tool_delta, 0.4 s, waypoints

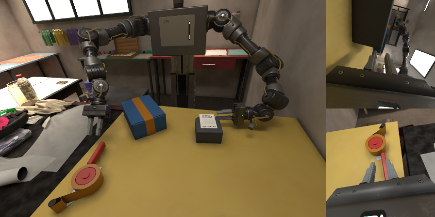R -341 428 502, -10 67 -74, -99 0 13, 30. L 252 488 649, -99 9 12, -9 -100 1, 24. Base. Camera 1366, -4 54 84, 100 8 0

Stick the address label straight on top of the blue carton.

R500500500500500500500 L500501530500500500500 B500500500
